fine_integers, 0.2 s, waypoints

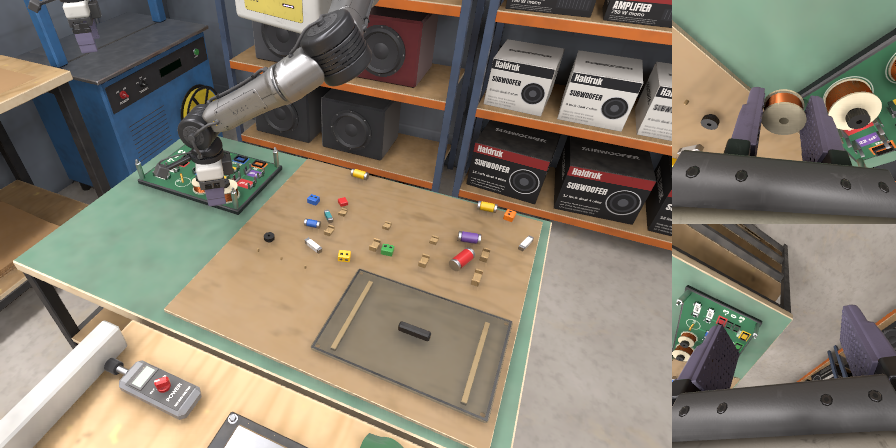R 420 -360 298, 0 1 -100, -57 -82 0, 94. L 514 182 91, 0 0 -100, -63 -78 0, 35. Base. Camera 1029 918 744, -60 -46 -66, -60 80 0
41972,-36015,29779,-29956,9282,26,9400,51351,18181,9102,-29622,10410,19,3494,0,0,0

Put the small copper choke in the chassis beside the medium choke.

41960,-36018,29743,-29950,9279,21,9400,49897,11960,9102,-30784,6187,23,0,5,-24,1
